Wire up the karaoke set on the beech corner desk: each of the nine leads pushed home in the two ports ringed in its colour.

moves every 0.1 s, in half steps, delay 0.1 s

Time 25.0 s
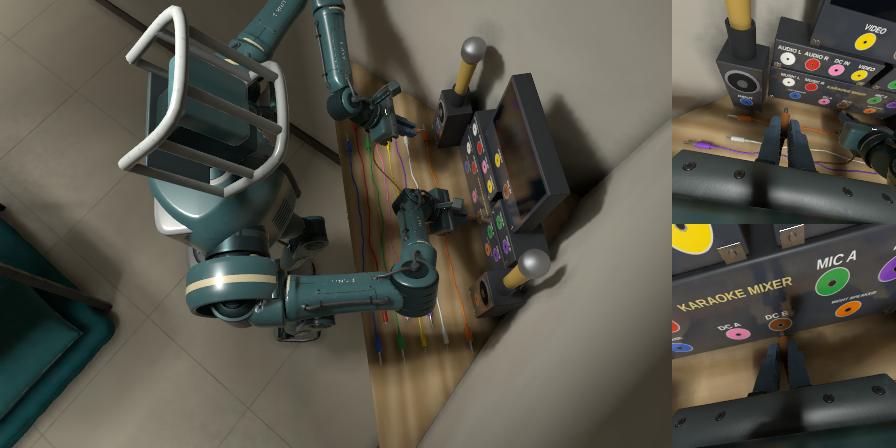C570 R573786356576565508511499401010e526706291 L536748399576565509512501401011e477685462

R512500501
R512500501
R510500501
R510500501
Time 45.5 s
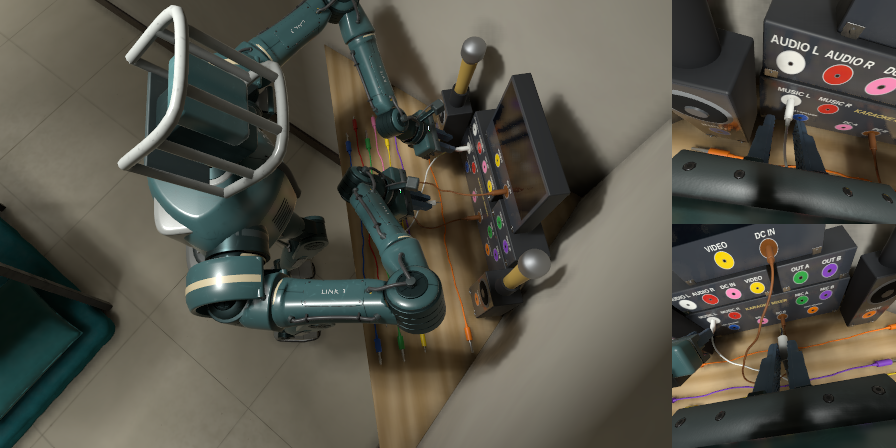C570 R542746350575565509513499401010e524679281 L561768403575565512515500401025e490697453

R499502572 L423476557500490498500e431494554
R497502590502500500500 L433486573500488498500e414516560
R494502604 L443500590500486500500e402526559
R493502610 L450510599500488500500e393526554
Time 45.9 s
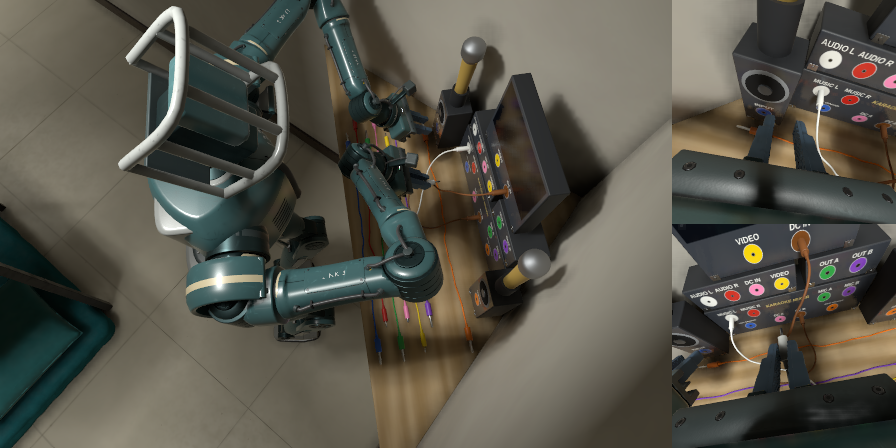C570 R542746366575565509512500401010e524682293 L546764415575564518523500403025e476696464

R491502612 L454514603500488498500e386522543
R495500608 L454514601500488498500
R505506595 L459512592500488498500
R521510579 L465512578500490498500
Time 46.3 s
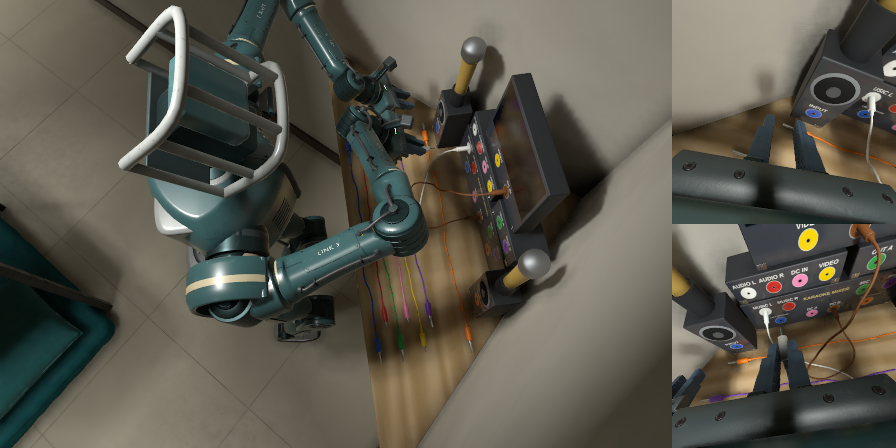C570 R541747389575566509512500401010e519686313 L536767437574563524531500405025e453701474

R542518557 L475510559
R558522541 L483506542500496500500
R569528526 L491504521500496500500
R574528519 L497502508
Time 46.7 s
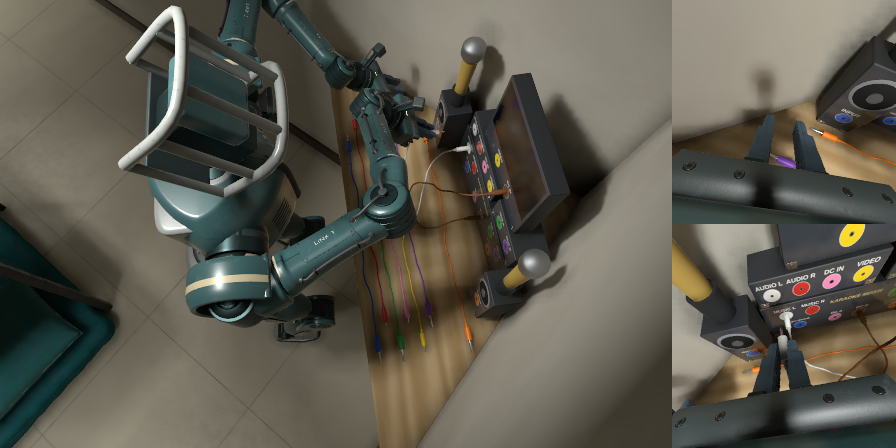C570 R550751400575566509512500401010e515692324 L531768448573563527535500406025e439702476

R571526514
R559522511
R543516509e497528508
R530512506e498526502 Le498502500
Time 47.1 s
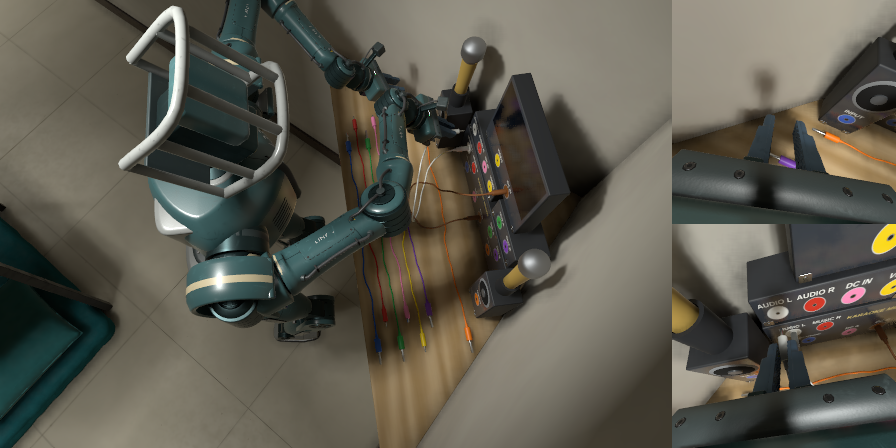C570 R563756403575566509512500401010e514698326 L531769448573563528536500407025e438702476

Re500518502
hold
hold
L500500500
R502500500
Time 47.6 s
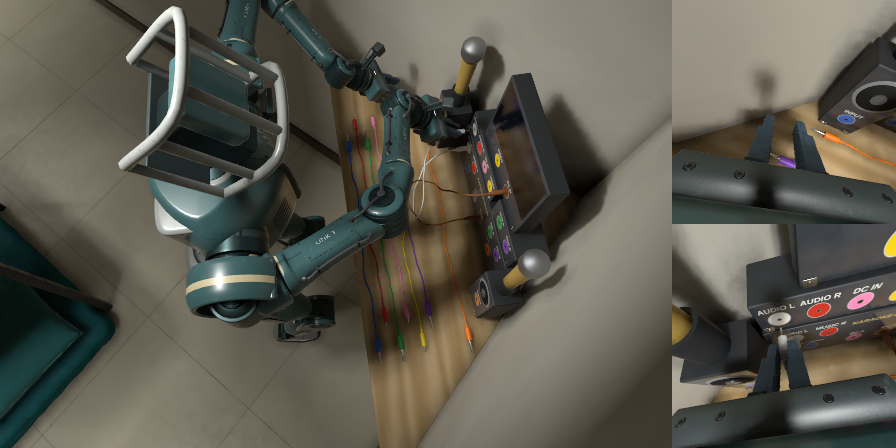C570 R566757404575565509513500401010e514702327 L531769448573563528536500407025e438702476

R504498500
R506498501
R506496501
R506496501
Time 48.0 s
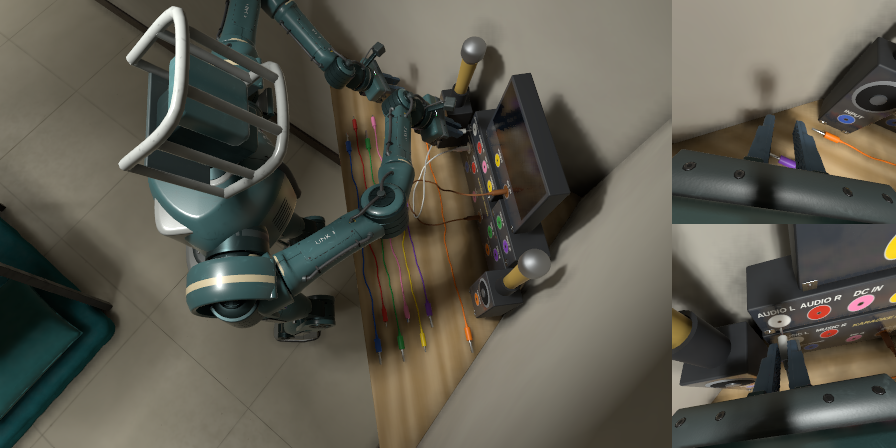C570 R567757404575565509512500401010e514702327 L531769448573563528536500407025e438702476

R508498501
R512500501
R512500501
R512500501
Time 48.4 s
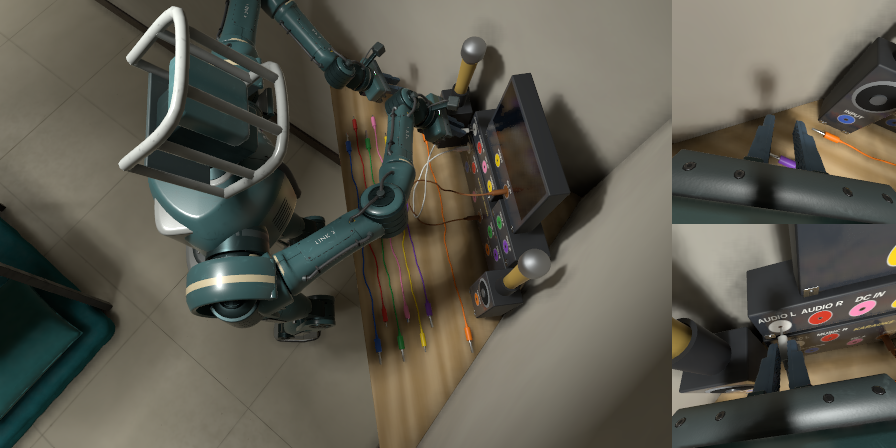C570 R568756404575565509513500401010e513702327 L531768448573563528536500407025e438702476

R512500501
R512500501
R514500502
R518498502502500500500e500514502
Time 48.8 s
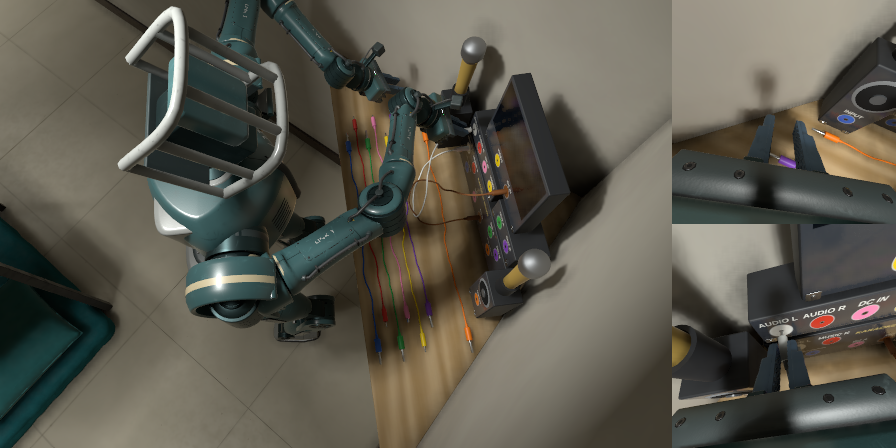C570 R570756404575566509512500401010e513703328 L530768448573562528536500407025e438702476

R518498500e502518500
R520498500e500516496
R524498501e500516502
R528498499e500518502
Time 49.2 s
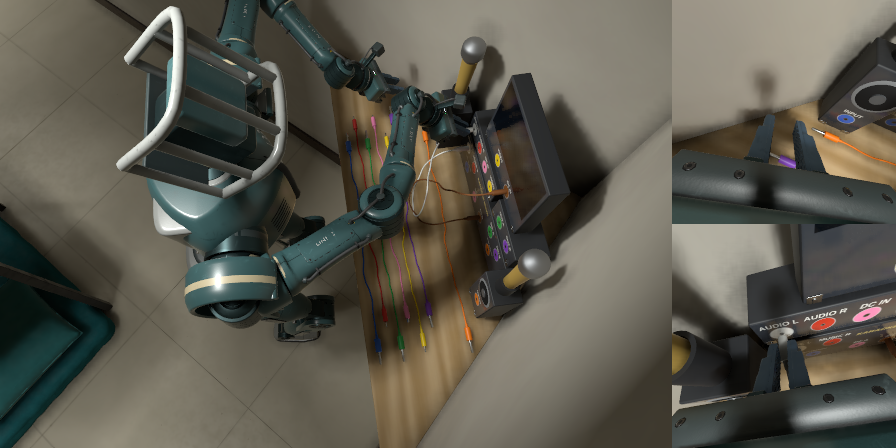C570 R571756404573567509512500401010e513705328 L530768448573562528536500407025e438702476

R532498500e498520500
R536498500e496520498
R534496498
hold
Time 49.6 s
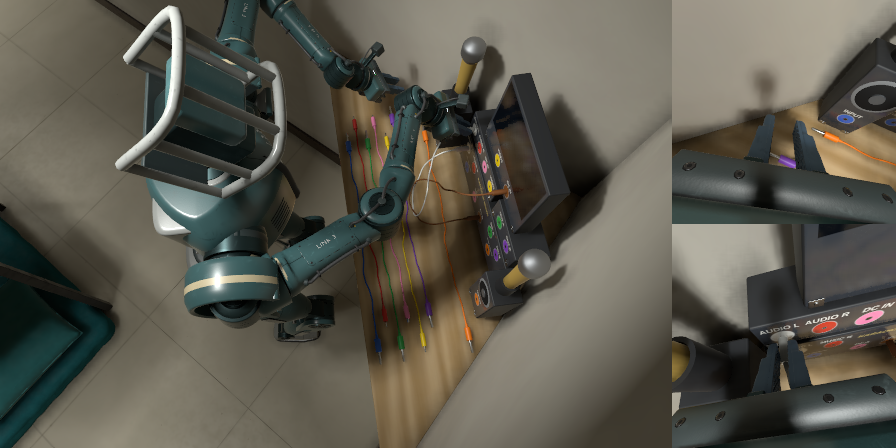C570 R572756404573568509513500401011e512709328 L530768448573562528536500407025e438702476

hold
R514498498
R506498499501500494513
R504498498
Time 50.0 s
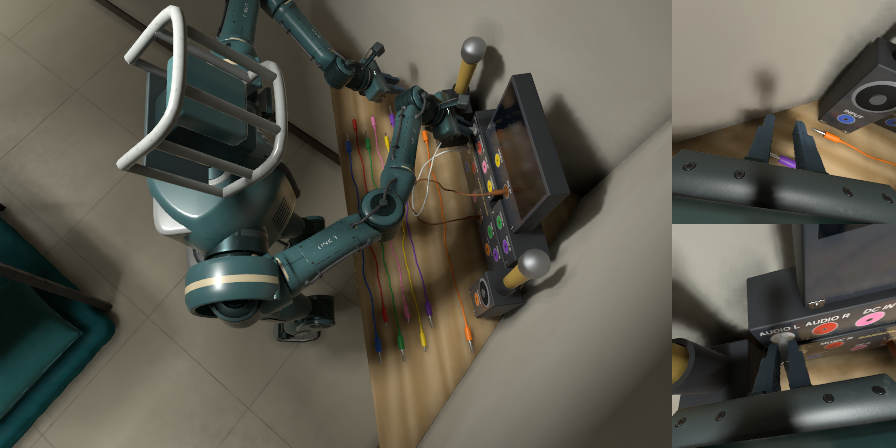C570 R573756404573567510513500401012e513710328 L530768448573563528536500407025e438702476

hold
R496500502
R496500500
R488494499
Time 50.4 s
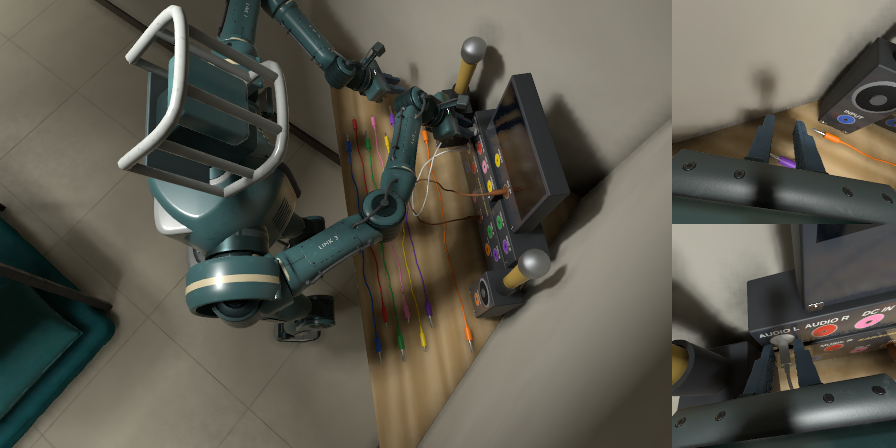C570 R573756404574566510513500401024e513709327 L531768448573563528536500407025e438702476

R478488495
R459480491500506498500
R439476485500512500500
R422472477498520500500
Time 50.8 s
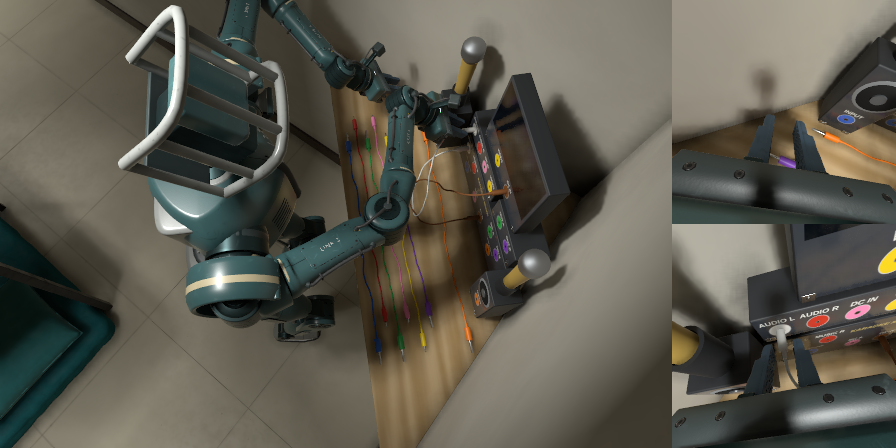C570 R566753403575565508510501401024e514708325 L531769448573563528536500407025e438702476

R413474468498526500500
R417480456498532498500 L500500498500496500500
R430484443498538500500 L501500494500492500500
R452490430498540500500 L501500488500484500500
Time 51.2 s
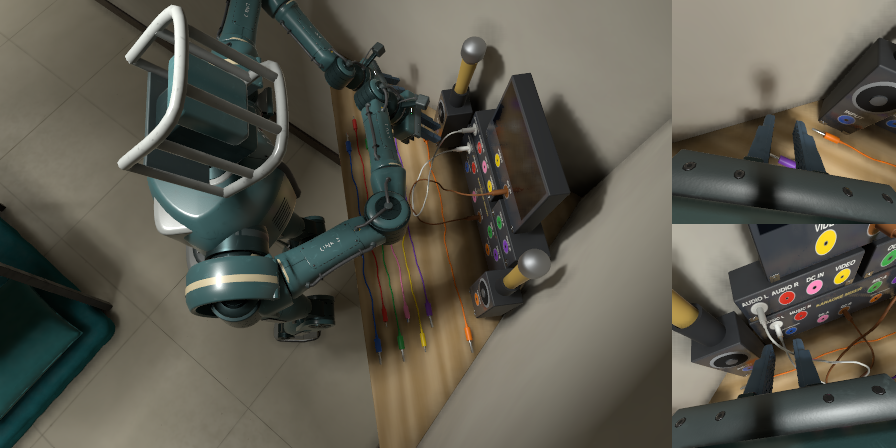C570 R549749396576565493491500400024e515706325 L531769448572563529538500407025e439702476

R472496416498540500500e513498477 L500500484500478500500
R493500403498540500500e520484468 L500500480500470502500
R507500394498542500500e525462459 L499502476500464502500e585510482
R513502391498542500500e526452453 L499502472500462500500
